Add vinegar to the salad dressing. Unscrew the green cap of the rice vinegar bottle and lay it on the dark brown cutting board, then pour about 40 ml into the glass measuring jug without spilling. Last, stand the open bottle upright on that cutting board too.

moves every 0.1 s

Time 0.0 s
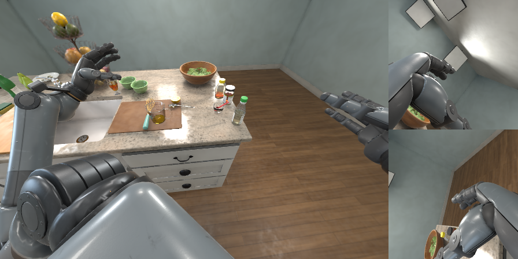C548 R580542307457496590585533541096t517487622i529606624m506607625r482607621e614588193 L437541358595489530532543415096t517513622i529394624m506393625r482393621e408601246

hold
R500502500 L500502500
R500508500e500508500 L500508500e500508500
R500516500e500517500 L500516500e500517500
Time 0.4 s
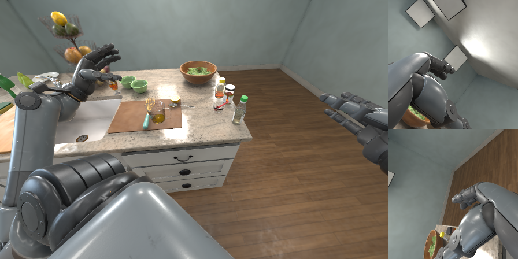C548 R580542307457496590585533541096t517487622i529606624m506607625r482607621e614587192 L437542358595489530531543415096t517513622i529394623m506393625r482393621e409600246

R500523500e499522499 L500523500e501522500
R500526500e498523497 L500526500e503524499
R500523500e499522498 L500523500e501522500
R500521500e500521500 L500520500e500521500
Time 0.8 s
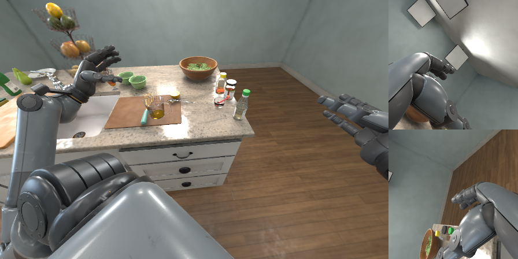C548 R580543307457496590585533541096t517487622i529606624m506607625r482607621e614587191 L437543358595489530531543415096t517513622i529394623m506393625r482393621e410601246

R500520500e500520500 L500520500e500521500
R500520500e500520500 L500521500e500521500
R500519500e500520500 L500520500e499520500
R500519500e500520501 L500519500e499519500
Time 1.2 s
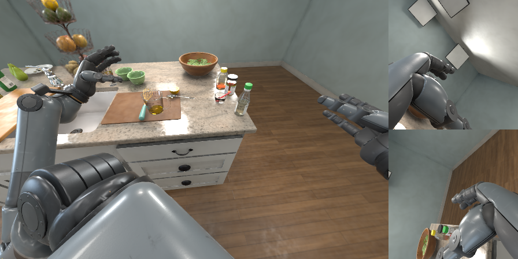C548 R580543307457496590585533541096t517487622i529606624m506607625r482607621e614587191 L437543358595489530531543415096t517513622i529394623m506393625r482393621e410601246

R500515500e501518503 L500515500e497517501
R500508500e502512504 L500508500e496511501
hold
hold
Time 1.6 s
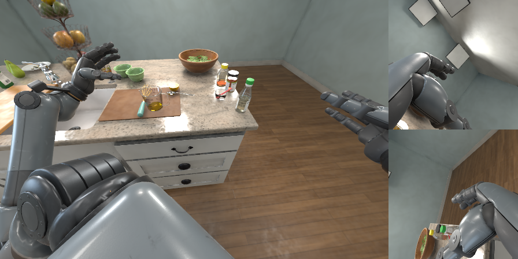C548 R580541307457496590585533541096t517487622i529606624m506607625r482607621e614588193 L437541359595489530532543415096t517513622i529394623m506393625r482393621e408601246

R500501499
hold
hold
R502504507499499498500
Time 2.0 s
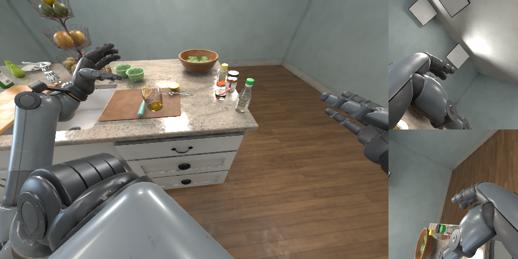C548 R580542308457497590585532541096t517487622i529606624m506607625r482607621e614588193 L437541359595489530531543415096t517513622i529394623m506393625r482393621e409601246

R504510517498497494500
R506516528498496492500
R508522538498495491500
R509527545498495490500
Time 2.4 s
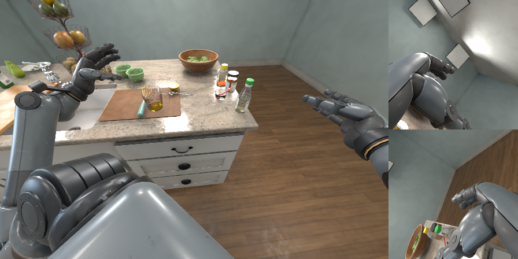C548 R583550321452505587586524546096t517487622i529606623m506607625r482607621e615587197 L437541359595489530532543415096t517513622i529394623m506393625r482393621e409601246

R509530548497495490500
R509531550497496491500
R508532550497496491500
R506533550498496491500
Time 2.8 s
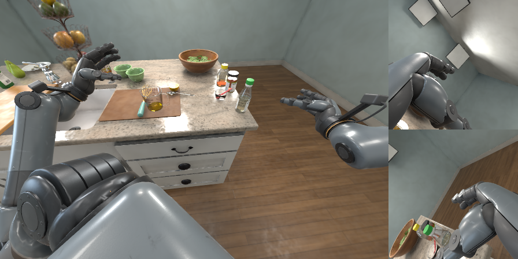C548 R586564342447516583585514551096t517487622i529606623m506607625r482607621e615586209 L437541359595489530532543415096t517513622i529394623m506393625r482393621e409601246

R506533550498496491500
R504534550497496491500
R502534549497496491500
R500531543498496492500
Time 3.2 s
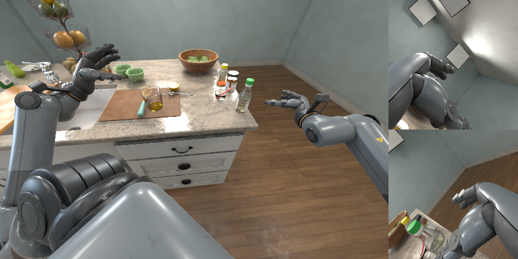C548 R588579363444526579582504557096t517487622i529606623m506607625r482607621e612583224 L437541359595489530532543415096t517513622i529394623m506393625r482393621e409601246

R498527535498497493500
R496521526499498495500
R494515517499499497500
R496509509
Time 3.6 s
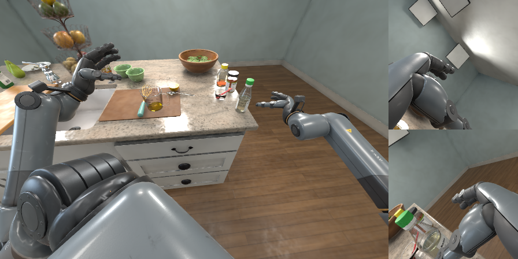C548 R586587373444531577581500559096t517487622i529606623m506607625r482607621e609580235 L437541359595489530532543415096t517513622i529394623m506393625r482393621e409601246

R498502503500500499500
R500500500
hold
R500500500t500501500i500499500m500499500r500499500
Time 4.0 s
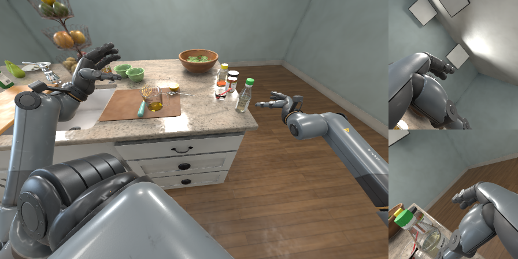C548 R586587373444531577581500559096t517487622i529606623m506607625r482607621e608580236 L437541359595489530531543415096t517513622i529394623m506393625r482393621e409601246

R497506505t500504501i500496501m500495500r500495500
R494515512i500495501
R489521520t500505501i499495501m500495500r500495500
R483522527t500506501m500500501r500497500
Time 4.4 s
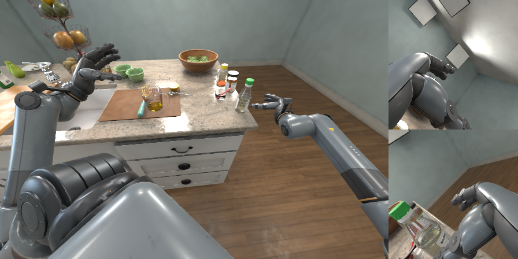C548 R583593378444531577581500559093t517492623i528600625m506602625r483601621e604581240 L437541359595489530532543415096t517513622i529394623m506393625r482393621e409601246

R478519532t500511502i500496501m500499500
R475517534t500501500i500499500m500497500r500499500
R476514531
R480511527
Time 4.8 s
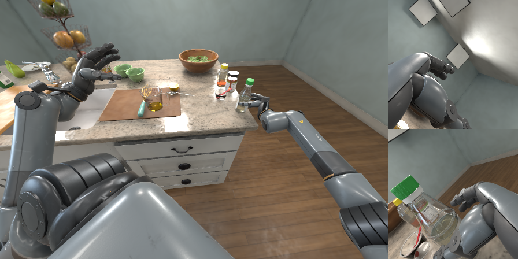C548 R572601393444531577580500559086t517496624i528598625m506599625r483599621e592580254 L437541358595489530532543415096t517513622i529394623m506393625r482393621e409601246

R485508522
R489506516t500499500
R494503509
hold
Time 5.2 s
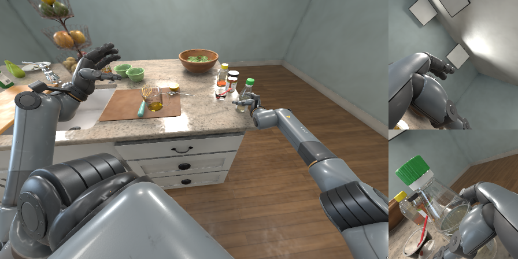C548 R568603399444531577581500559088t517495623i528598625m506599625r483599621e584575262 L437541359595489530532543415096t517513622i529394623m506393625r482393621e409601246

hold
hold
hold
hold
Rt500504500i500497500m500497500r500496500 L501498499507499504500t500497501i500503501m500504500r500504500
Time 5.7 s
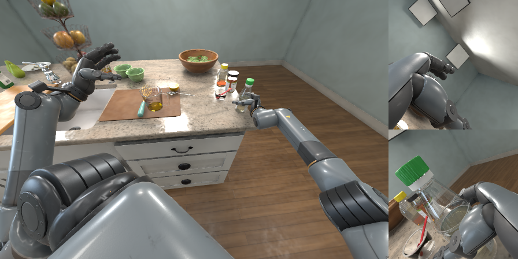C548 R568603399444531577581500559088t517495624i528598625m506599625r483599621e583575262 L437541359595489530531543415096t517513622i529394623m506393625r482393621e409601246

R500500500t500505500i500496500m500496500r500495500 L503495499514497508500t500491502i499509501m500509500r501510500
Rt500505500i500496500m500495500r500495500 L507493500521496511500t500489501i499511501m500512500r501512500
Rt500505500i500496500m500495500r500495500 L512493500526497514500t500489501i499512500m500512500r501512500e521525533
Rt500505500i500496500m500495500r500495500 L517493500529497517500t500497500i500501500m500501500r500505500
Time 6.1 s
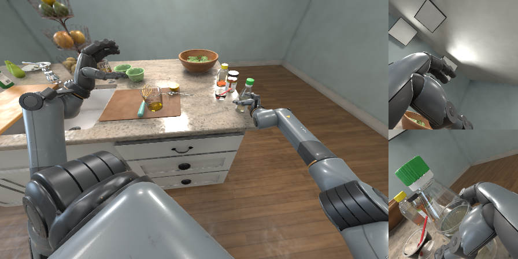C548 R568603399444531577581500559076t517501624i528593625m506593625r483593621e583575262 L440539358595496532526570433079t517501624i528407625m506406625r483406621e416610256

Rt500505500i500496500m500495500r500495500 L520493500531497519500t500485501i499507501m500504500r500505500
Rt500505500i500496500m500495500r500495500 L522494500532498520500t500497500i500504500m500504500
Rt500505500i500496500m500495500r500495500 L524494500531499520500t500498499i500503499e513506541
Rt500504500i500496500m500495500r500495500 L525495499531500521500t500499500i500499500m500502500e507499538
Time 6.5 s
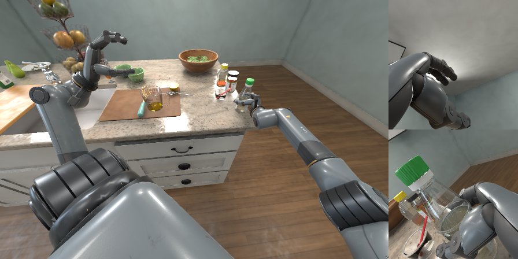C548 R568603399444531577581500559066t517506624i527589625m506588625r484588621e583575262 L448537359593506535506594468067t517494624i527412625m506409625r484411621e424616274

Rt500504500i500496500m500495500r500495500 L526496499531501522500t501482499i499508500m500506499e504494537
Rt500504500i500496500m500495500r500495500 L527496500530503522500t500501500i500501500m500501500e501490537
Rt500504500i500496500m500495500r500495500 L528496500529504523500m500499500e498486536
Rt500504500i500495500m500495500r500495500 L528497500529504523500i500496500e495482535
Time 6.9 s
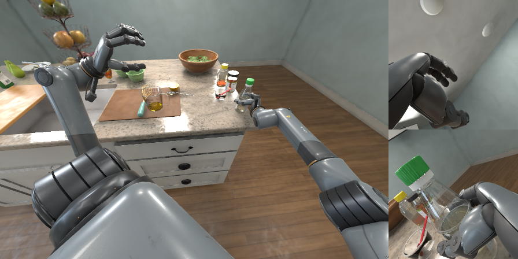C548 R568603399444531577581500559055t517511624i527583625m506581625r484581621e583575262 L461536359590522539470594518062t517491624i527413625m506412624r484411621e425612290

Rt500499500i500495500m500495500r500499500 L529497500529506523500i500498500e493479533
Ri500495500m500494500r500501500 L529498501528507524500
Ri500495500m500494500 L529498501527508524500
Ri500495500m500500499 L530498501526509525500
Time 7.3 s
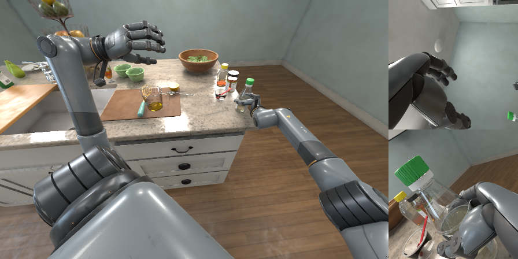C548 R568603399444531577581499559050t517509624i526577625m506575625r484581621e583575262 L474535359584535542446562557068t517495624i527411625m506411624r484411621e422602305

Ri499495500m500501499 L531498501525510525500
Ri499494500 L531499501524512525500
R500499500t500507500i500497500m500498500r500499500 L530500501524513525500e494457526
R499493500t501522498i499490498m500494499r500497500 L530500501523514525500e495453524
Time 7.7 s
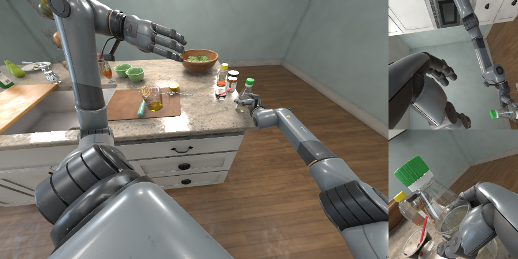C548 R568603399444531577581500559049t517509624i526573625m506577624r484581621e583575262 L485535360576548543442520579068t517495624i527411625m506411624r484411621e420585317

R498486499t502535493i499484495m500490497r500495499 L531501501522515525500e498449522
R494478497503497498500t504536491i498480494m500489497r500494499 L532501501522517525500
R490476494505494495500m500488497 L531501501521518525500e502439515
R486480493506492493500t505530493r500493499 L529501501518517523500e504439511
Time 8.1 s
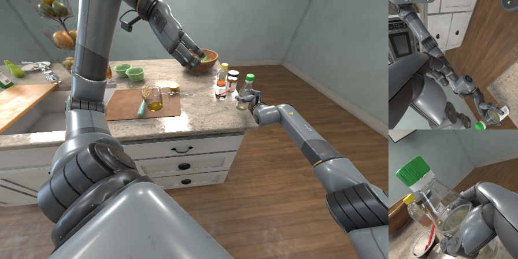C548 R566597398443530576579496561039t516517622i526571624m506574624r484580621e586574260 L498537361566561544465473590068t517495624i527411625m506411624r484411621e420561325

R485486493506491492500 L527502501516517521500e511447509
R484491493506491492500 L525503502514517519500e519458511
R485495493506492493500 L523504503513516518500
R485497494506492493500 L523505502513516518500e536488520
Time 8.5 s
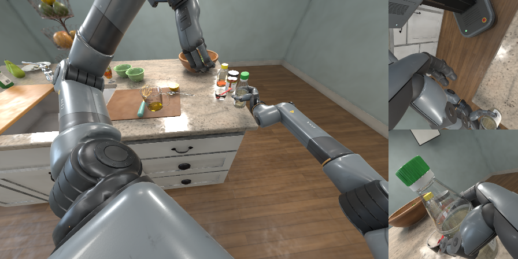C548 R559592395436530571569480570039t516516622i526570623m506573624r485579621e590570260 L510538363555571544505445583068t517495624i527411625m506411624r484411621e428543331

R486498494506492493500 L525505501512518519500e536487517
R486498493506492493500 L526505502512519519500e532473510
R486500492506491493500 L526506502512520519500e524464502
R485500493507491492500 L525507503512520519500e525461499
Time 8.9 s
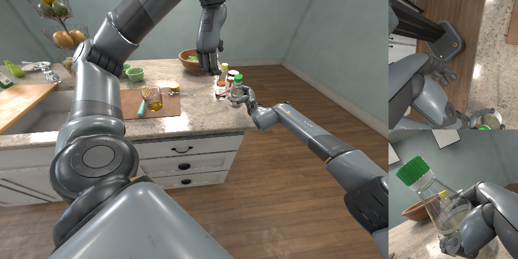C548 R553592393431531565557467575039t516516622i526570623m506573624r485579621e590567260 L521541364546578543544439565068t517495624i527411625m506411624r484411621e442533336

R486500494507491492500 L524509504511521519500e526463497
R488502495506492492500 L525512506511524520500e529467496
R491501496505493493500 L525515507511526521500e532474497
R493501497504494495500 L522516507509523519500e529483498
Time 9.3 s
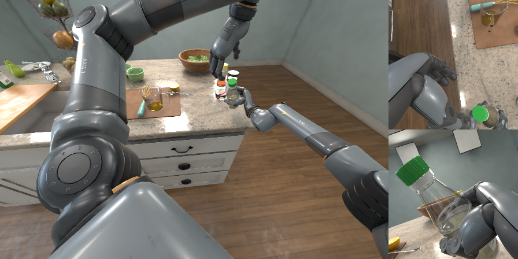C548 R547593391427533560543454578039t517516622i526570623m506573624r485579621e588565262 L531546367536584541580450534068t517495624i527411625m506411624r484411621e454519335

R497499498503496496500 L518516506507520516500e523492500
L511514506505515511500e515495499
R499498499500499499500 L506512504503510507500e508494498
L503506501502505503500e503496498
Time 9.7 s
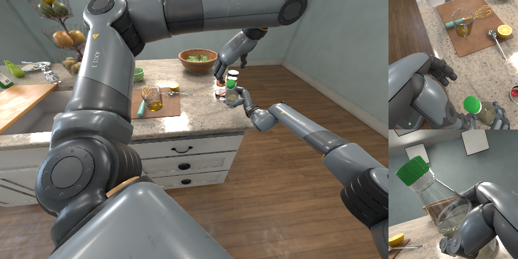C548 R546593390426534558538451578039t517516622i526570623m506573624r485579621e587564263 L536553369529587540593464510068t517495624i527411625m506411624r484411621e461515334

hold
L500500499
L499500499500500500500
hold
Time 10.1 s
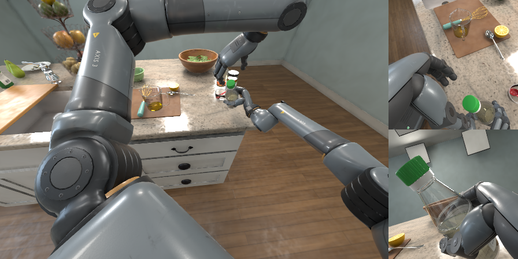C548 R546593390426534558538451578039t517516622i526570623m506573624r485579621e587564263 L537553370529587541593465508068t517495624i527411625m506411624r484411621e462515334

L500499499
L501503501t500496500i500504500m500505500r500505500
R500499499t505531493i499483496m500490496 L501511503e500497499
L502519506i500504500m500505500r500505500e501497499
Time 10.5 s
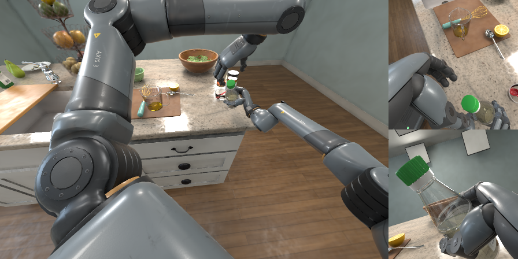C548 R546593390426534558538451578039t517516622i526570623m506573624r485578621e587564263 L537556371529587540593465508062t517493624i527414625m506415624r484415621e462515334

L503522508t500497500i500504500m500505500r500505500e503502501
L504522509t500497500i500504500m500505500r500505500
L505520508t500496500i500505500m500505500r500505500
L505516507t500496500i500505500m500505500r500505500
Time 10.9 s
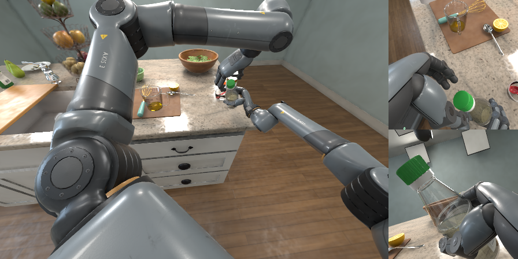C548 R546593390426534558538451578039t518516622i526570623m506573624r485578620e587564263 L539565374529587540593465508053t517489624i527419625m506420624r484420621e464517335

L504512505t500496500i500505500m500505500r500505500
L502508502t500496500i499505500m500505500r500505500
Lt500496500i500505500m500505500r500505500
Lt500496500i499506500m500505500r500505500
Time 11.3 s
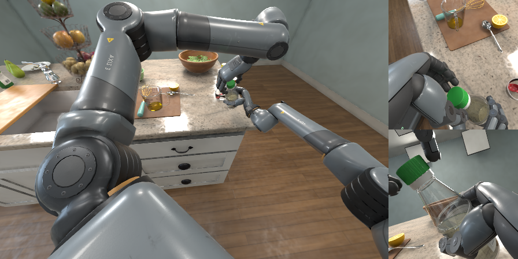C548 R546593390426534558538451578039t518516622i526570623m506573624r485578620e587564263 L540569376529587540593465508043t517485624i526425625m506426624r485426621e465518336

Lt500495500i499506500m500505500r500505500
Lt500495500i499506500m500505500r500505500
Lt500495500i499506500m500505500r500505500
Rt502531493 Lt500495500i499506500m500505500r500505500
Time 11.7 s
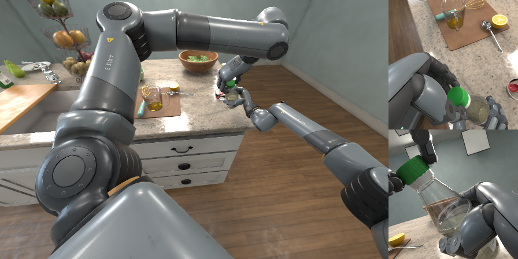C548 R546593390426534558538451578039t518516622i526570623m506573624r485578620e587564263 L540569376529587541593465508030t517480624i525432625m506433624r486433621e465518336

Lt500500499i500501499m500505500r500505500
Lm500505500r500505500
Lt500491498i499507498m500501499r500505500
Lt502477495i499514497m500503498
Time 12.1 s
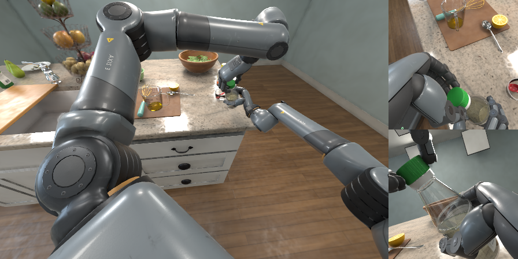C548 R546593390425534558538451578039t517516622i526570623m506573624r485578620e587564263 L540569376529587540593465508028t517480623i525434624m506437625r486439621e465518336

L500499500t503470492i499517495m500506497
Lr500501500
Li499518494m500508497
Lt503473492
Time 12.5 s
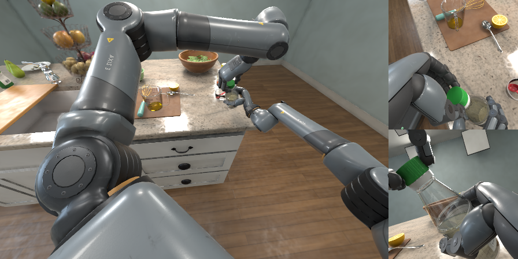C548 R546593390426534558538451578039t517516622i526570623m506573624r485578620e587564263 L540569376529587541593465508025t516477623i525434625m506436624r486441621e465518336

Lt504472492i498519494
Lt504471491
Lm500509497
Lt504470490i498520493m500509496
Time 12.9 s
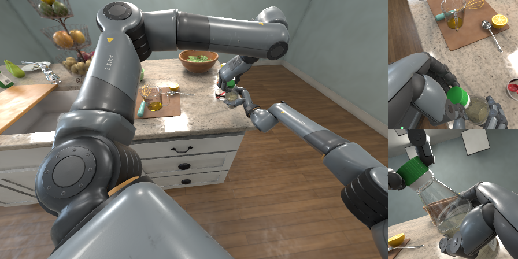C548 R546593390426534558538451578039t517516622i526570623m506573624r485578620e587564263 L540569376529587541593465508025t516476623i525434625m506436625r486441621e465518336

L500499498i498521493
Lt504469490m500510496
Lt505468489
hold
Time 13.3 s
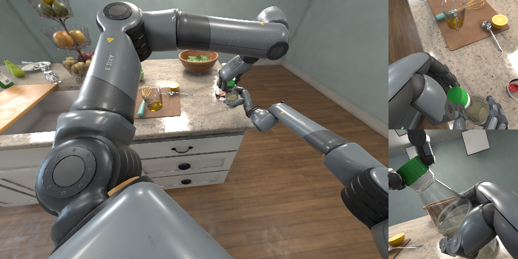C548 R546593390426534558538451578039t517516622i526570623m506573624r485578620e587564263 L540569376529587541593465508025t516476623i525434625m506436624r486441621e465518336

Lt505467488i498522492
L499499499499499499500t505466488i498523492m500511496
L499499499497492496500t505466487i498523491m500511495
L500499499494483492500t505465487i498524491
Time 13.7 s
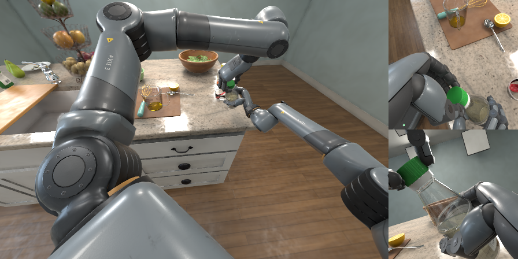C548 R546593390426534558538450578039t517516622i526570623m506573624r485578620e587564263 L540569376529587540593464511025t516476623i525434625m506436625r486441621e465519336

L500499499491475488500m500512495
L500499499489468485500e497500500
Rt505531493i499484496r500494499 L499499499487461481500t512465487
L499498499485456479500
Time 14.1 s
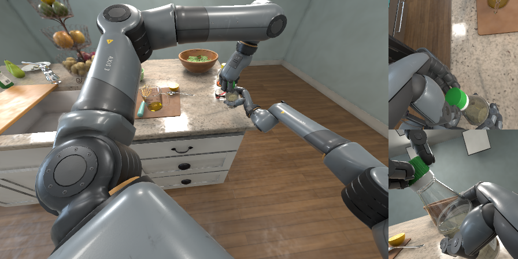C548 R546593390425534557537450578039t516517622i526570623m506573624r485579621e587563263 L540569376529587540572452551024t508475623i525436625m506435625r486441621e464520336

L499498499484453478500t517465487i498521492m500513494e479504500
L499499499484453478500
L499499499484453478500i498523491m500510495
L499499499484454478500e461505493
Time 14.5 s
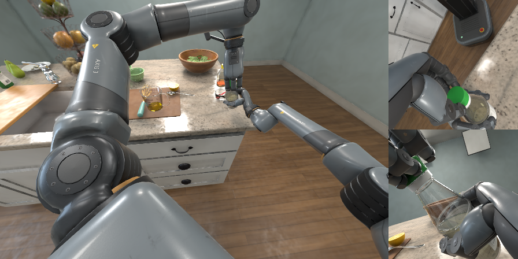C548 R546593390426534557538450578038t516516622i526570623m506573624r485578620e587564263 L540569376529587540495459591025t518477624i525434625m506437624r486441621e453522336

L499499499484454477500
L498500498485453478500
L498500498485453478500t505464486m500509497
L499500498485455478500
